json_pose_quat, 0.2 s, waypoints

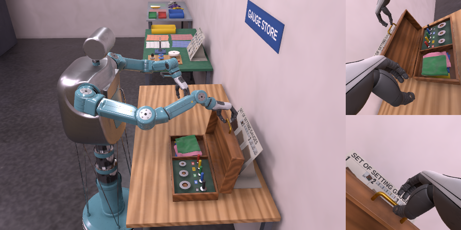R 737 -127 327, 34 4 -94, 93 11 34, 26, tips 15 27 124, 24 68 126, 6 68 125. L 485 185 272, 0 0 -100, -78 63 0, 35, tips 15 -22 124, 24 -72 125, 6 -73 125. Base. Camera 524 -1389 1143, -5 84 -53, 100 6 0
{"right": {"position": [0.737, -0.127, 0.327], "rotation": [0.115, 0.656, 0.735, 0.129], "gripper": 0.026, "thumb": [0.015, 0.027, 0.124], "index": [0.024, 0.068, 0.126], "middle": [0.006, 0.068, 0.125]}, "left": {"position": [0.485, 0.185, 0.272], "rotation": [0.000, 0.431, -0.902, 0.000], "gripper": 0.035, "thumb": [0.015, -0.022, 0.124], "index": [0.024, -0.072, 0.125], "middle": [0.006, -0.073, 0.125]}, "base": [0.000, 0.000, 0.000]}

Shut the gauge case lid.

{"right": {"position": [0.741, -0.127, 0.319], "rotation": [0.114, 0.656, 0.735, 0.128], "thumb": [0.015, 0.026, 0.124]}, "left": {"gripper": 0.036, "middle": [0.006, -0.072, 0.125]}}
